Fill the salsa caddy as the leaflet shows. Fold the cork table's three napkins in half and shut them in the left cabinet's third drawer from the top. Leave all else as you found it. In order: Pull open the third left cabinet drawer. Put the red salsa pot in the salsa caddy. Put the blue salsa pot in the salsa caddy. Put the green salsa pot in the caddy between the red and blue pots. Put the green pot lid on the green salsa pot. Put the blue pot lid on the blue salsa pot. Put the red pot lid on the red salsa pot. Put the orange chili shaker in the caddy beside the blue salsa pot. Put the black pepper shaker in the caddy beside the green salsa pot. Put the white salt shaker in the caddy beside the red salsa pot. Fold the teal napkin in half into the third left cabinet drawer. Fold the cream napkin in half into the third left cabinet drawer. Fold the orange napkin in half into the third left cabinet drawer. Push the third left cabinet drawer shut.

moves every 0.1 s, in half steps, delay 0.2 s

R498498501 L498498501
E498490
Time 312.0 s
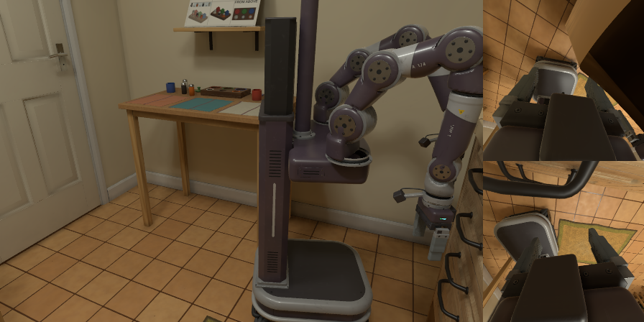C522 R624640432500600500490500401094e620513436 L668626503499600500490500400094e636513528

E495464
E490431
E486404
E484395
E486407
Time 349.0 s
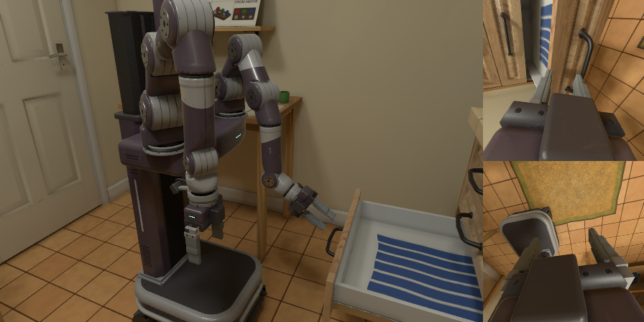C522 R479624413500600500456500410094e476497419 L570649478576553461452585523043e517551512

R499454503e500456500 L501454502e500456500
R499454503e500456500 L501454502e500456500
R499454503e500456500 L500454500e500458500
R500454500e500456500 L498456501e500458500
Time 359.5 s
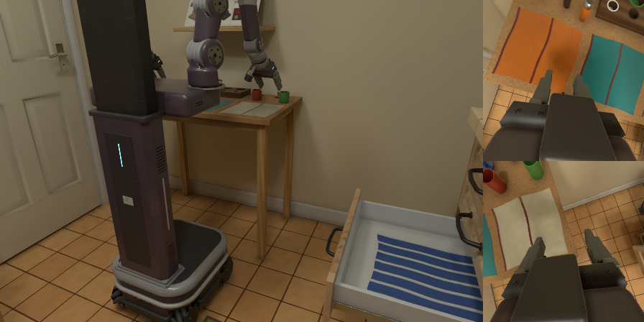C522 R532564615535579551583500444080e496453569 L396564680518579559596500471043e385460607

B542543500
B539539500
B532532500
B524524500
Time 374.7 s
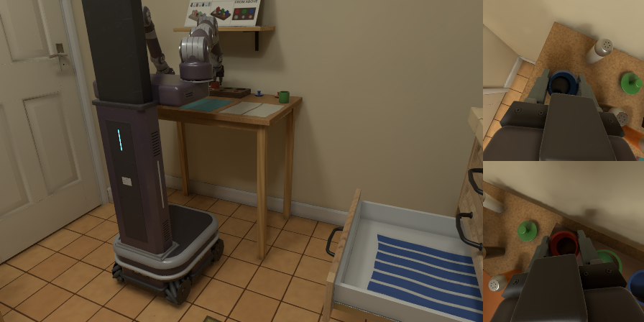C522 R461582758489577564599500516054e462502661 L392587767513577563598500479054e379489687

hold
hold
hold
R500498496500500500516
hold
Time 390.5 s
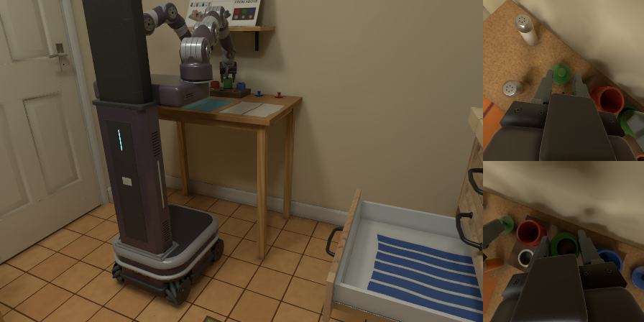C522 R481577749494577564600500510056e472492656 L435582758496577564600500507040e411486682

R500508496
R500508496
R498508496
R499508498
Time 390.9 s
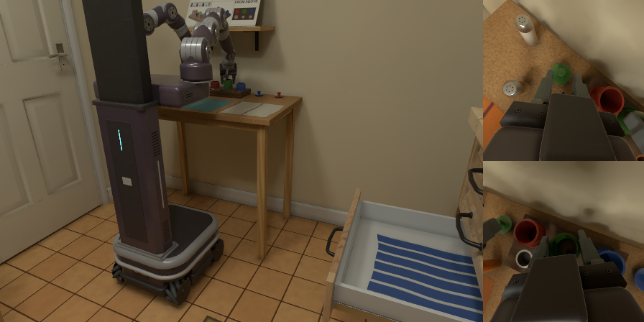C522 R481579749494577564600500510056e472493657 L435582758496577564600500507040e411486682

R498508496
R498508496
R498508496
R501506497
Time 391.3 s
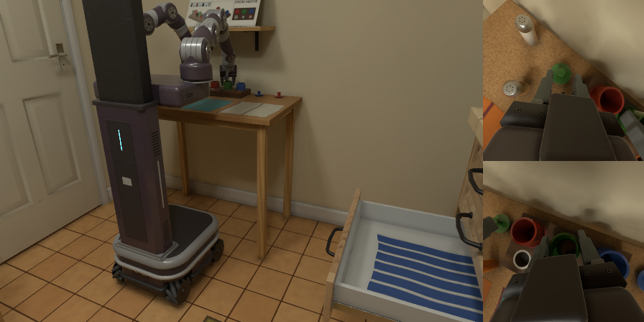C522 R481581749494577564600500510056e472495657 L435582758496577564600500507040e411486682

R501506497
R501506497
R499498498
R499498498
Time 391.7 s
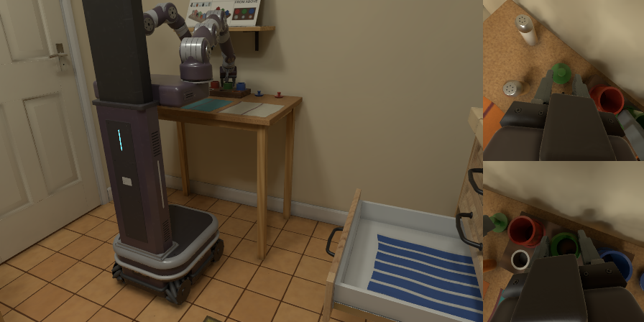C522 R481583749494577564600500510056e472496658 L435582758496577564600500507040e411486682

hold
hold
hold
hold
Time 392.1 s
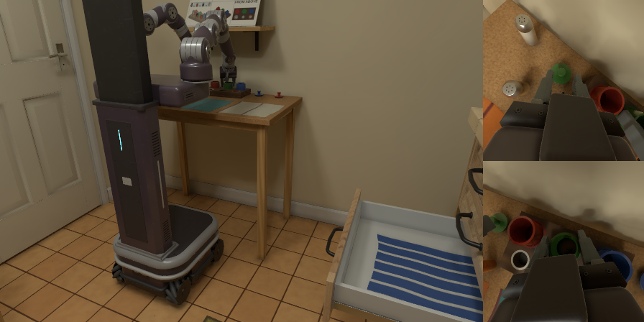C522 R481583749494577564600500510056e472496658 L435582758496577564600500507040e411486682

R498498496500500500512 L498502501
L496508506
L497514512
R501498497 L496518515
L494520516
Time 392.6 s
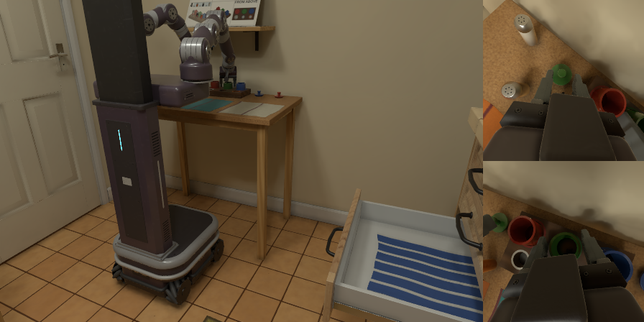C522 R481583749494577564600500510068e472496658 L435584759496577564600500507040e411488683

L494520516
L494520516
L494518516
L497514512503500501500
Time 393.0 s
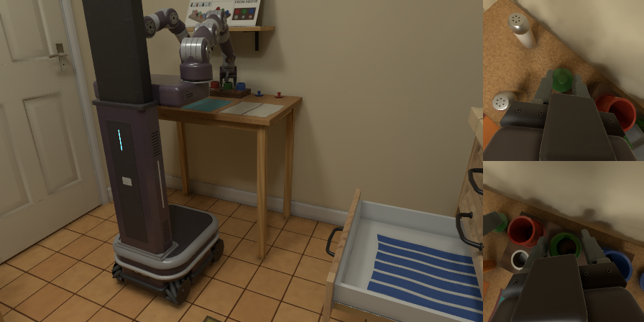C522 R481583749494577564600500510068e472496658 L434588763496577564600500507040e411491686

L499508507
L499502503
L498498501500500500500
L499498498
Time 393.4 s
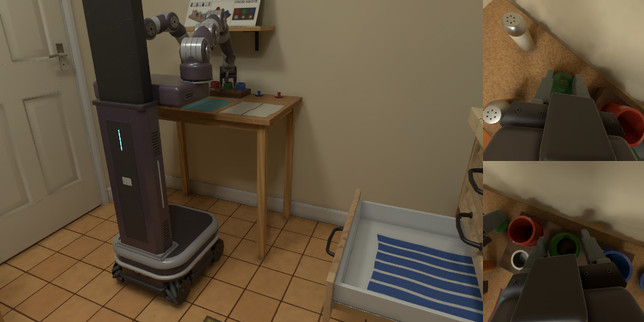C522 R481583749494577564600500510068e472496658 L434591766495576564600500507040e411496688

hold
hold
hold
L499498498500500500496
hold
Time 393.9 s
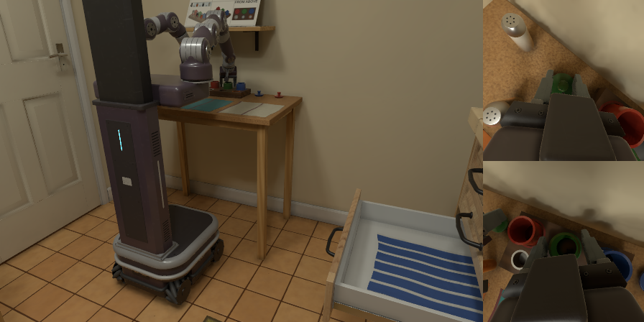C522 R481583749494577564600500510068e472496658 L434592766495577564600500507040e411496688

L499498498500500500496
hold
L498498496500500500496
hold
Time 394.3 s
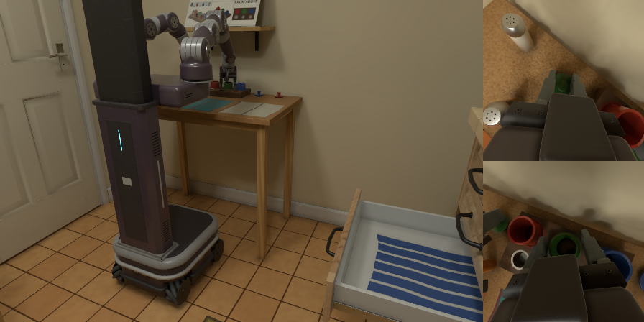C522 R481583749494577564600500510068e472496658 L434592766495577564600500507032e411496688

L499498498500500500496
hold
L499498498500500500496
hold
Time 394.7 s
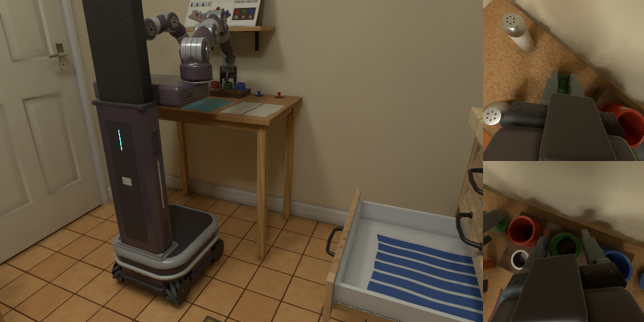C522 R481583749494577564600500510068e472496658 L434592766495577564600500508024e411496688

L498498496502500499496
hold
L500498496500500500496
hold
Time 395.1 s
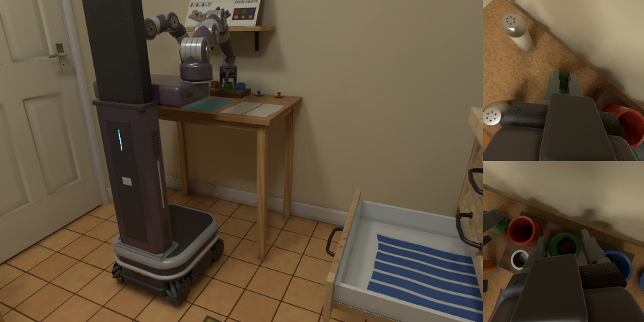C522 R481583749494577564600500510068e472496658 L434591766495576564600500508019e411496688

L499498498
hold
hold
R497484490 L499482498
R497468484 L501462497500502500500
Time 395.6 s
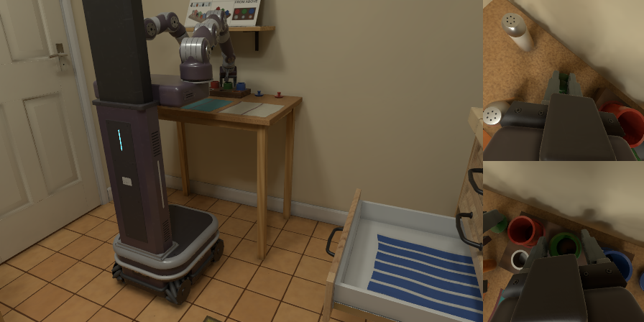C522 R481583749494577564600500510068e472496658 L434592766495577564600500507019e411496688

R498452474 L500442496500504500500
R504448462501502502496 L498434492500506500500
R515460453501504502500 L507438483502512499500
R528478444500508500495 L518450473500520500500
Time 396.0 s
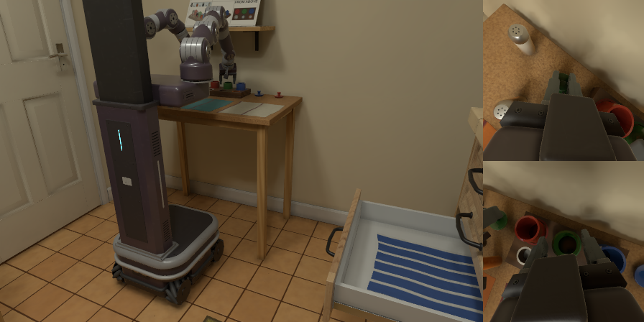C522 R481577746494577564600500510068e472490655 L434585766496577564600500506019e410491686

R541492442500510500500 L533464464501524502500
R546500444500512500496 L545474456501524502500
R550504447500512500500 L557484457500522500500
R552504450500512500495 L562490463500522500500
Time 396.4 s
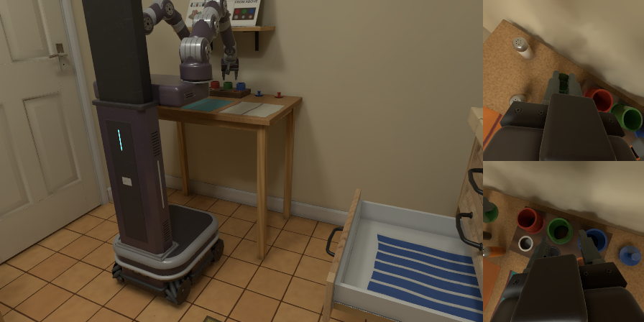C522 R486571736497576564600500505059e474480649 L437574761504576564600500493019e408481681

R555504458502510499500 L567494465500520500500
R559504460500512500497 L567496465499520498500
R561506466500512500500 L567498465499518498500
R562512472499512498497 L567498468500518500500
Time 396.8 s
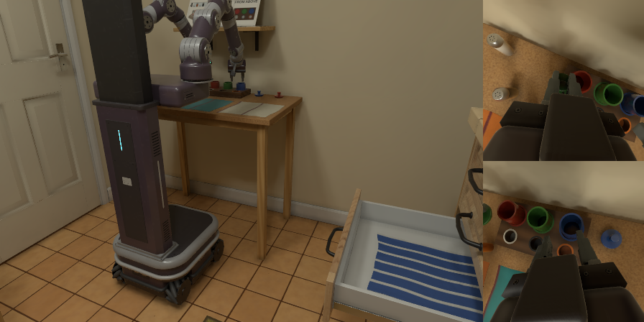C522 R497572726502576565600500496050e479477645 L450572753514576563597501478019e412479677

R566516479499512498500 L568500471500516500500
R564520485500512500500 L570498479500516500500
R565522491500510500500 L571500490500514500500
R563520496500510500496 L570500497502512499500
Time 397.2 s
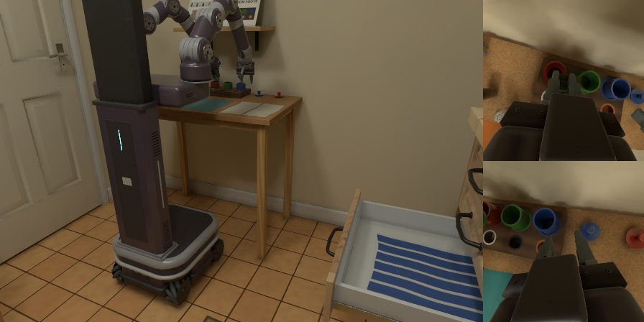C522 R511575720508576564599500488044e486478642 L465572747522576561594500466019e417480674

R550518498500508500500 L556500502501510497500
R533512499500506500500 L538500504
R515504499 L516498501
R502498499501502497500 L502496499500502500500
